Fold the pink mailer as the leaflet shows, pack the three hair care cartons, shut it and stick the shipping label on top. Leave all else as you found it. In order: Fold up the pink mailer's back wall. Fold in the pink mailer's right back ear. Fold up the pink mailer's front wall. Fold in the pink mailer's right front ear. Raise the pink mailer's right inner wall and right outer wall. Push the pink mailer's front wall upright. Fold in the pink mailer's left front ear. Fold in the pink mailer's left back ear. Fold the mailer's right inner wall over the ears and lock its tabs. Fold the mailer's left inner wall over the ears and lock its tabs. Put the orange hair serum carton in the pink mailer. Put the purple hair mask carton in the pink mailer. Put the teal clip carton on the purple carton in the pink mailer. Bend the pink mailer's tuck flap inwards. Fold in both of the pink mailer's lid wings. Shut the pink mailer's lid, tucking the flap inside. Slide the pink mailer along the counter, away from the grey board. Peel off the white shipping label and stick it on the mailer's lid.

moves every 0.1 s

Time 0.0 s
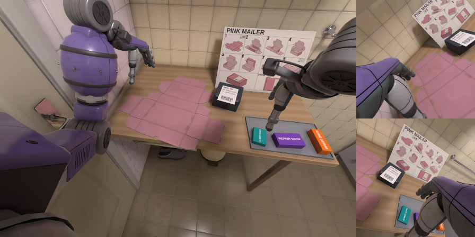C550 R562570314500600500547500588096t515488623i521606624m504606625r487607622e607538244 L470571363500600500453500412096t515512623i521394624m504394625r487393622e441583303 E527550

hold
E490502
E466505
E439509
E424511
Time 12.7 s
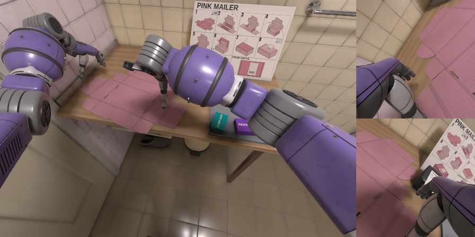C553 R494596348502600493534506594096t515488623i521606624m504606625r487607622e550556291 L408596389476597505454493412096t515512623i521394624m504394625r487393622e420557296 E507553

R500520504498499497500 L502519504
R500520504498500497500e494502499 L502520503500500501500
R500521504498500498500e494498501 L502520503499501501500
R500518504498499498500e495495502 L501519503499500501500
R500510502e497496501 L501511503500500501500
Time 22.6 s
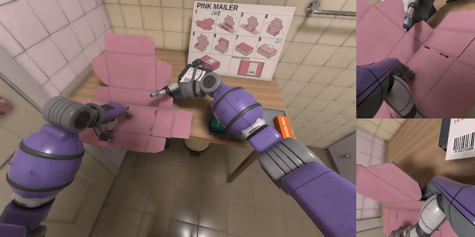C553 R479597352404512475487560579059t515510624i521582625m504586625r487588622e560579277 L447612325486599506460500408096t515512623i521393624m504396626r487393622e416597241 E507553

R501498491515490502500
R501500491515490501500m500495500r500494500
R501502491514489501500i500498500r501494500 Lm501495501
R501504491514489501500
R500505489514489500500i499500500r501494499 Lm501495501
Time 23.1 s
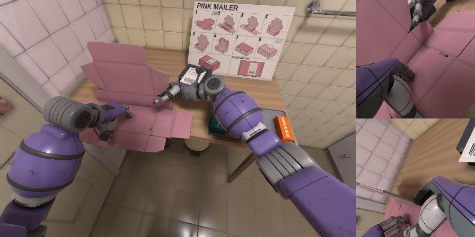C553 R480597347410519462470536588056t515510624i522579625m504583625r488585622e560581275 L447612325486599506460499408096t515512623i521394624m504395626r487393622e417597241 E507553

R500506488513489499500i499501500m500496499
R500507489514489499500i500502500
R500508489514489500500i500504500 Lm501494500
R500508489513489500500r499495500
R500508489512489499500
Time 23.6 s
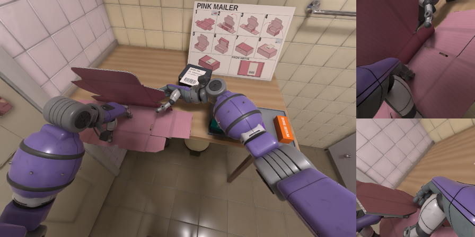C553 R480600342418531452453511588058t515510625i521582625m505584625r488585621e558582274 L447612325486599505460499408096t515512623i521394624m504395625r487393622e416597241 E507553

R499507492507493499500i500501500m499496500r499494500 Lm501494501
R499506496501498499500
R499503503495504497500 Lm501494501
R499500510490510496500m500499500
R500500514488514495500
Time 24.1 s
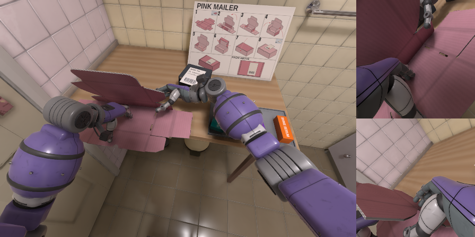C553 R480599343416533457460516590057t515510625i521583625m504581625r488581621e559582274 L447612325485599505460499408096t515512623i521394624m504394625r487393622e417597241 E507553

R500500515488515495500m500501500
R500501515488515494500
R500503515488514494500m500501500r500499500e508492505
R500505516489514493500m500501500r500501500e505491507
R502508516489514492500m500501500e502492507
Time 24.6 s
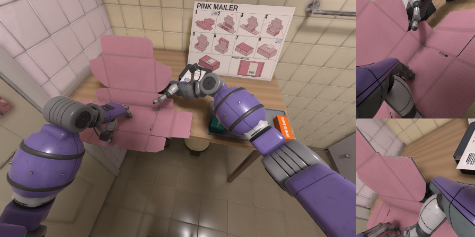C553 R480600352410535473488538592058t515510625i521583625m504582625r487580621e562579276 L447612325485599505460499408096t515512623i521394624m504394625r487393622e416597241 E507553

R507510513491513491500m500501500r500503500e504493504
R514510508494513490500r500503500
R526508500499512488500 Lm500494500
R534506492503510487500
R523501485506504486500
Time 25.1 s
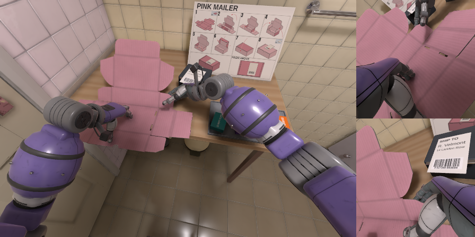C553 R492604352416553491516540590058t515510625i521583625m504583625r487583621e571578274 L447613325485599505460499408096t515512623i521394624m504394625r487393622e416597241 E507553

R507497480507499484500
R495493479508497484500
R492493481507496485500
R494496489504497491500
R497499497501498497500i500498500
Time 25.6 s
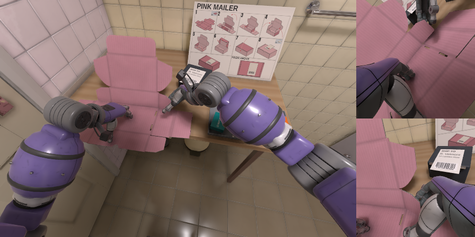C553 R492602343431572496520525595059t515510625i521585625m504583625r487583621e576577272 L447613325485599505460499408096t515512623i521394624m504394625r487393622e417597241 E507553

Ri500497500 Lm501494501
hold
hold
Ri500497500
R499502503
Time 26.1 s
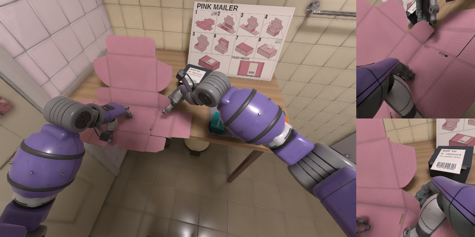C553 R491602343431572495519525595059t515510624i521584625m504583625r487583621e575577272 L447613325485599505460499408096t515512623i521394624m504394625r487393622e417597241 E507553

Ri500497500
Lm501493500
R499501502i501497500
hold
hold
hold
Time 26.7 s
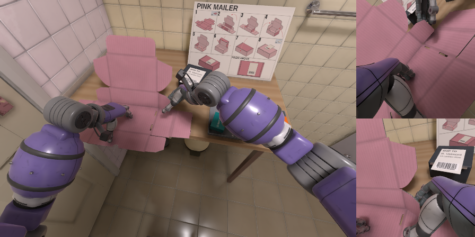C553 R491602343431572495519525595058t515510624i521582625m504583625r487583621e575577273 L447613325485599505460499408096t515512623i521394624m504394625r487393622e416597241 E507553

R492500495503498493500i500499500
R484499490507496486500
R480498489509495484500e487494512 Lm502493500
R479500491508496485500i500499500e483493513
R474502497508496485500i500499500e474493515
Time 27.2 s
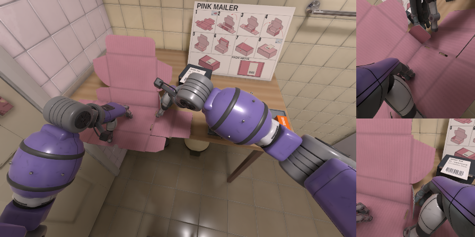C553 R485602339448585500518510598058t515510624i521583625m504583625r487583621e570575277 L447612325485599505460499408096t515512623i521394624m504393625r487393622e416597241 E507553

R468503504508496485500
R468506511507497485500i501500500
R471509516505498486500
R479513520502501488500i500501500
R486514521501503490500e470486509
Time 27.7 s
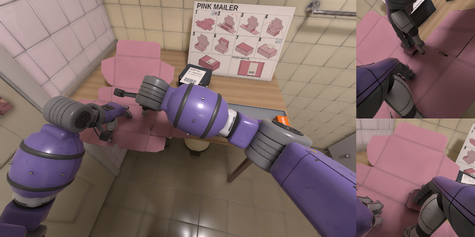C553 R471605345472596508515496599057t515510624i521582625m504583625r487583621e549570285 L447612325485599505460499408096t515512623i521394624m504393625r487393622e417597241 E507553

R493510514i500502500e483488507
R499501505501500498500i500502500e498492504
R504485495502497498500i500501500e510490506
R506471487504494497500e518488507 Lm500494500
R504472482507492499500e521493503
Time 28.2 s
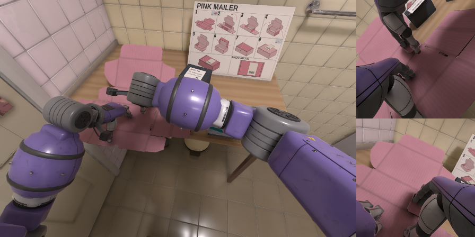C553 R470601345479597512511490599058t515510624i521583625m504583625r487583621e549564288 L447612325485599505460499408096t515512623i521394624m504393625r487393622e416597241 E507553

R501479479509490502500
R499487479509489504500 Lm501494501
R499492481508490504500
R499496489505494502500 Lm501494501
hold
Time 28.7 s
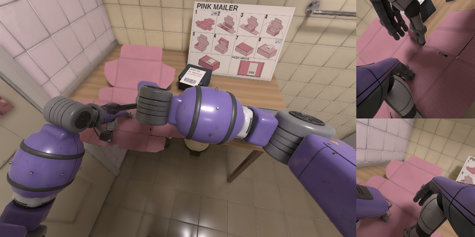C553 R470593335472593523496475597058t515510624i521583625m504583625r487583621e559565286 L447612325485599505460499408096t515512623i521394624m504394625r487393622e416597241 E507553

hold
R499501502
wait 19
Lm501493500
hold
hold
hold
hold
hold
hold
hold
hold
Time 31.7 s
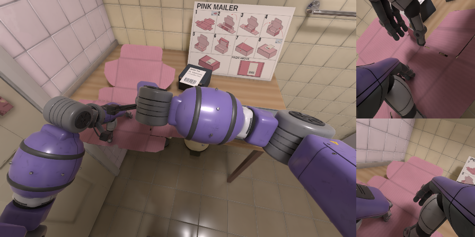C553 R470593335472593523496475597058t515510624i521583625m504583625r487583621e559565286 L447613325485599505460499408096t515512623i521394624m504393625r487393622e417597241 E507553

Re496518490
Re490533481
Re485536476
Re482534475
R499501502500500500500e479532474
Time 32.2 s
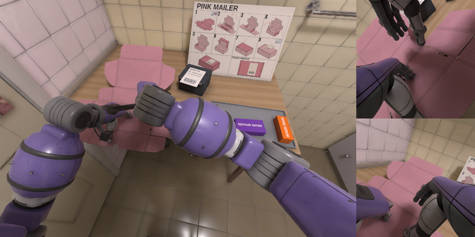C553 R470593335471593522495476597058t515510624i521583625m504583625r487583621e553580277 L447612325485599505460499408096t515512623i521394624m504393625r487393622e417597241 E507553

Re477528473
R500501502e474525471 Lm500494500
Re471522470
Re471518472
hold
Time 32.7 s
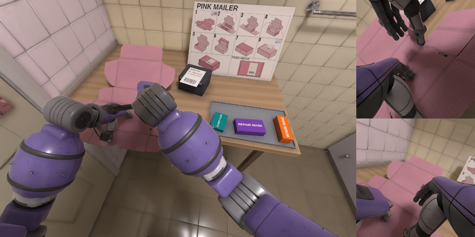C553 R470593334471593522495476597058t515510624i521583625m504583625r487583621e538593262 L447613325485599505460499408096t515512623i521394624m504393625r487393622e417597241 E507553

Re494503494 Lm501494500
hold
hold
Li500501501
R500502502 Lm501494501
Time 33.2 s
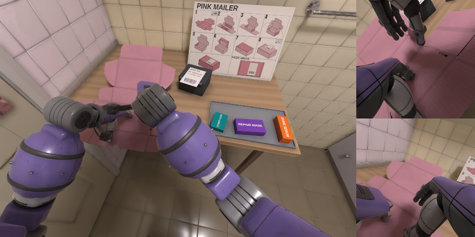C553 R470593335471593523495475597058t515510624i521583625m504583625r487583621e536593260 L447613325485599505460499408096t515512623i521394624m504393625r487393622e417597241 E507553

L499511501t500495501i500504501m501498501r500501500
R497502496502499500500e506501500 L498502502493503501500t500488502i500512502m500507501r500507500
R493504489505497499500e513502500 L496490504493507501500t500483501i500515501m500513500r500512500
R491504485506496499500e516501501 L495488507494511501500t500486500i500514500r500512500
R491504482506496499500e516500501 L494492509495515500500t500489500i500511500m500511500r500512500
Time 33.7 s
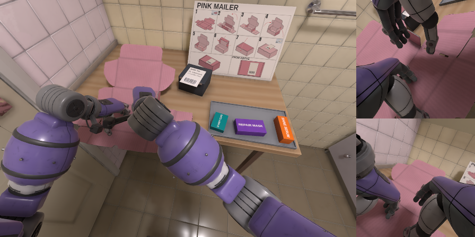C553 R467594329472592528491468594058t515510624i521583625m504583625r487583621e541594260 L446609327485599501449493414071t515495624i521411625m504406625r488406622e414595246 E507553

R491505481506496499500e513502498 L493497510496517499500t500495500i500505500m500512500r500512500
R490506482507496499500 L493499511497517499500t500496500i500502500m500501500r500506500
R491506483507496499500 L494499511498517499500t500488500i500505500m500501500r500504500
R491505483506496499500 L494500510498517498500t500499500i500502500m500503500
R491505482506496499500 L494500511498518498500t500496500i500503500m500504500
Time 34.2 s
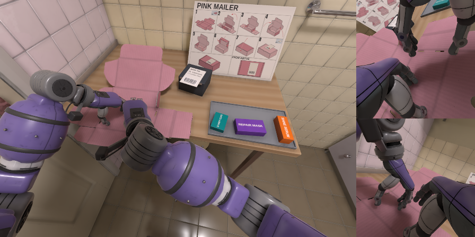C553 R462597320471588537483457589058t515510624i521583625m504583625r487583621e545596256 L442609333488599500424491436055t515486624i521417625m504414625r488415622e409589255 E507553

R491505482506496499500 L494500512498517499500t500505500i500499500m500505500r500501500
R491506482507496499500 L495501512498517499500m500502500
R491508482507496499500e505504492 L495501512498517499500i500499500
R492511484506496499500 L496501512497517499500
R493513487505497499500 L496500512497517499500
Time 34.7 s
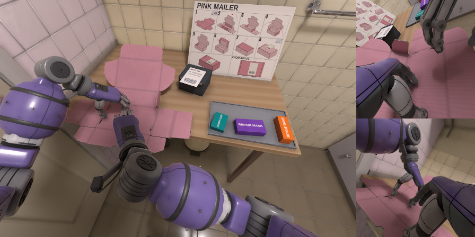C553 R457601311470584546476447581058t515510624i521583625m504583625r487583621e547599251 L440609339489599499407490465058t515490624i521416625m504416625r488416622e408582265 E507553

R494517490504498499500 L496500513498518499500
R495519493503499500500 L496501514498518499500
R497519496 L497501514498517499500
R498520497501500500500 L497501513498517499500
R499519498501500500500 L498505509499512499500
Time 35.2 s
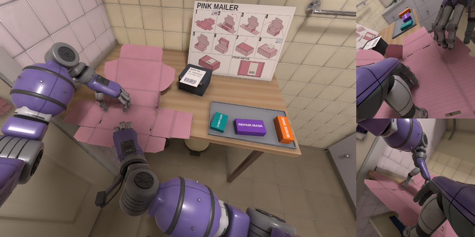C553 R455611308470582549475443578058t515510624i521583625m504583625r487583621e547601245 L438609346492600498400492497058t515490624i521416625m504416625r488416622e412575279 E507553

R499518499501500501500e503501497 L499510503
R500511509 L500512500
R503502524 L500513500
R504486525498500499500 L500513500
R503471517497500499500 L499513500
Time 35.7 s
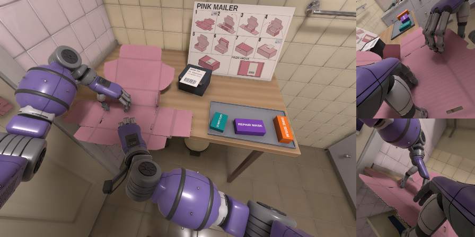C553 R456611315470582548475444579065t517504624i521583625m504583625r487583621e548600249 L438612348494600500400494499056t515490624i520418625m504418625r488416622e413574280 E507553

R503466518496501499500t498506500e495490523
R504468525495503498500t498509500e491487527 Lm500498501
R505477531494505498500t497510500e488486525
R505488534495506498500t497511500e491485524 Li501498501m501497501
R505497534495506498500t497511500e496483526
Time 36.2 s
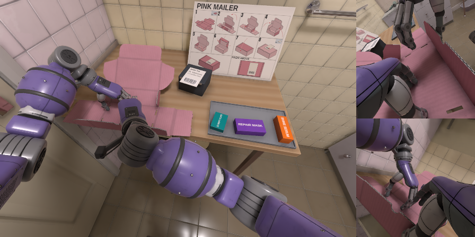C553 R459599328475587543480452586063t516506624i521583625m504583625r487583621e544594261 L439612348495600500400495499057t515490624i521418625m504418625r488416622e413575281 E507553

R506505532495505499500t497512500e500482525
R504506523497504499500t497512500e501488516 Li501498501m500497502
R503503511e501494507
R501500490501501500500t497512500e504500500 Lm500496502
R500499469502502501500e505508490 Li501497501
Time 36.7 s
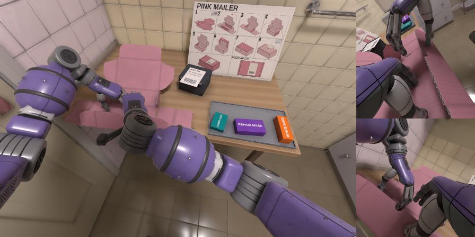C553 R460600331478589541485455588052t515516624i521583625m504583625r487583621e544589268 L438612348495600500400495499057t515490624i521418625m504418625r488416622e413575280 E507553

R507505460502499502500e516514482
R518512462502494502500t498501500e534515479
R532512474501494502500t499498500e546509481 Lm500496501
R543507486500497501500t501493500e549502484
R544501498t502492500e545496490
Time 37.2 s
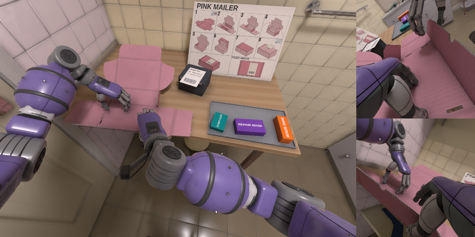C553 R475604316472587542481453586053t513515624i521583625m504583625r487583621e562594258 L438612348495600500400495499057t515490624i521417626m504417625r488416622e413574280 E507553

R540497507e538491496 Li501497500m499495501
R523492518499500499500e521489507
R505489527e501488517
R491490530498500500500e488490521 Li501496500
R482492529e479492521
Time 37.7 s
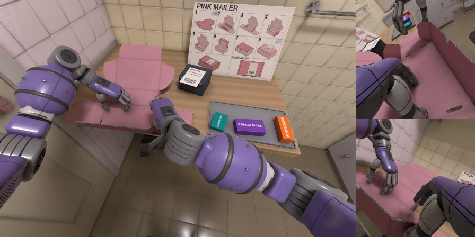C553 R481599328473588540480454587060t513508624i521583625m504583625r487583621e570588263 L438612348495600500400495499057t515490624i521417625m504417625r488416622e413574280 E507553

R474496522499500500500e473495518
R469499514498500499500t502503500e468496515
R468503504497500499500t503503500e468498510 Lm499494502
R469506497496500499500t503503500 Li502496501
R474510491496500499500t503502500
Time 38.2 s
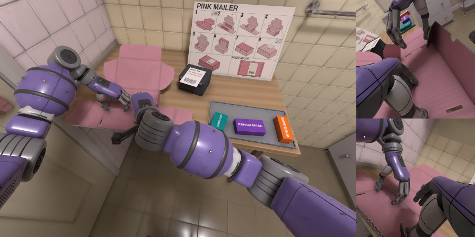C553 R465600331474590535479460589057t515511624i521583625m504583625r487583621e554587270 L438612348495600500400495499058t515490624i521417625m504417625r488416622e413575280 E507553

R480513487496500499500
R488511489
R496505496t502499501
R504487506499498499500
R511467515499494497500e511480522
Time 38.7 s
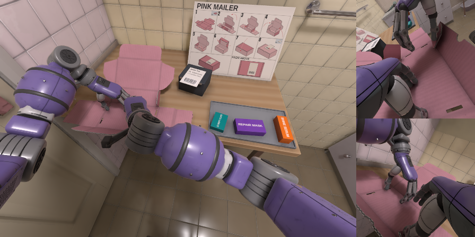C553 R462599329475592531477463590057t517512625i521583625m504583625r487583621e549587269 L438612348495600500400495499058t515490624i521417626m504417625r488416622e413574280 E507553

R516462512503490494500t500498500e519476523
R518469502507489492500t499499499e524481516
R525486492509487494500t498499499
R536500487508485498500e554502483
R545511484507483502500e566503470
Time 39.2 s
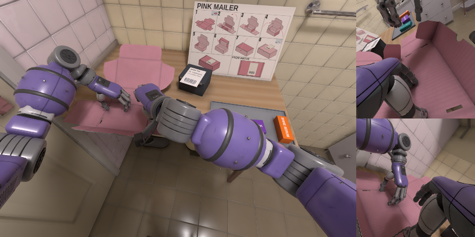C553 R477590326475589538452455575058t515510624i521583625m504583625r487583621e567580273 L438612348495600500400495499058t515490624i521417626m504417625r488416622e413575280 E507553

R549517482506482504500e573496463
R549519482505482505500e571485461
R550520482505482505500e566475461 Lm498494501
R543525485504485504500e549476466
R536534488503489503500e534482472
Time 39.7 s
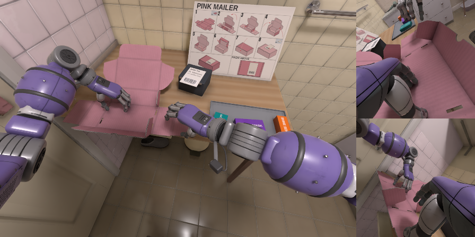C553 R501601316457583536436444553058t515510624i521583625m504583625r487583621e602572253 L438612348495600500400495499058t515490624i521417626m504416625r488416622e413574280 E507553

R524541493502493502500
R512544497
R497532508
R483512520
R481489523499499499500 Lm499496502
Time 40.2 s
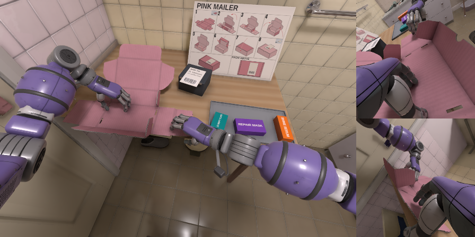C553 R501615319454582535435442549058t515510624i521583625m504583625r487583621e601575250 L438612348495600500400495499058t515490624i521417626m503416625r488416622e413574280 E507553

R485470518498498498500 Li502497500
R485461515497497497500 Lm500496502
R480460515497496496500
R483472512498496497500t498504501
R492489505t498505501 Li501498500
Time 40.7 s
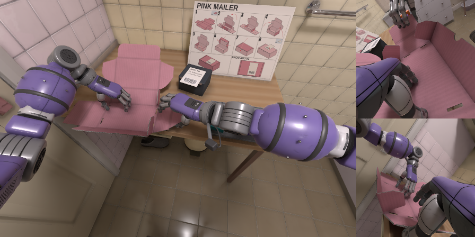C553 R494598326456585529429448547061t517508624i521583625m504583625r487583621e599560268 L439612348495600500400495498059t515490624i522415625m503416625r488416622e413574280 E507553

Rt497505501
Rt497505500
R499500502 Li500499500m501496502
R487492507499498499500
R472482512498496497500
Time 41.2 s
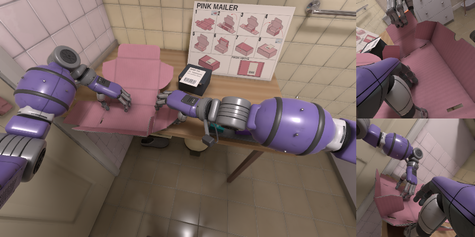C553 R490595327456586528428448546057t514511625i521583625m504583625r487583621e597558271 L438612348495600501400495498058t515490624i522416625m503416625r488416622e412575280 E507553

R461480516497495495500 Li500500501m502496502
R457487515497495495500t500502500
R459496514498495495500
R463502513498495496500t501502500
R483496509497499496500e478478515
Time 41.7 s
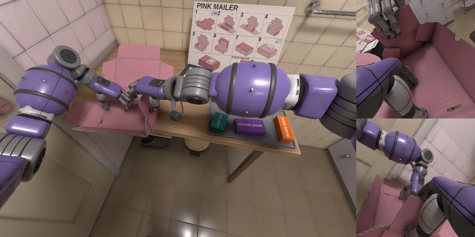C553 R470591334462591519420458542057t514511625i521583625m504583625r487583621e577545288 L439612348495600500400495498059t515490624i521416626m504416625r488416622e413575280 E507553

R509485503497505495500t501501500e504481502
R523478498496509494500t501501500e518483495 Li499501500
R525479496496510493500e517482495
R524480495495510492500t502501500 Lm501497501
R522481495494509492500 Li500501500
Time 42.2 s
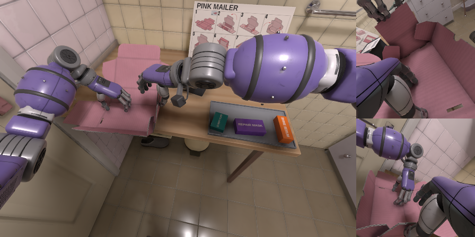C553 R482580332477596517424471558057t515511625i521583625m504583625r487583621e583534288 L439612348495600500400495499058t515490624i521416625m504416625r488416622e413575280 E507553

R515487497496506495500t501500500
R506495499t500499500
hold
Lm501497502
Rt500498500i500501500m500501500r500501500
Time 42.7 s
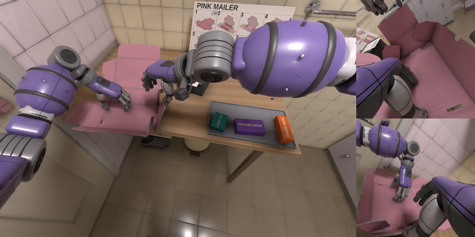C553 R485577331480597516425475561058t515511625i521583625m504583625r487584621e585530287 L439612348495600500400495498058t515490624i521416625m504416625r488416622e413575280 E507553

R497497499498502499500t500492500i500507500m500507500r500507500 Li499502500
R493493496497505497500t500491499
R486498491495508495500t500494500 L498512497m501497502
R481509486492512494500t500498500
R478516483491514493500t500501500
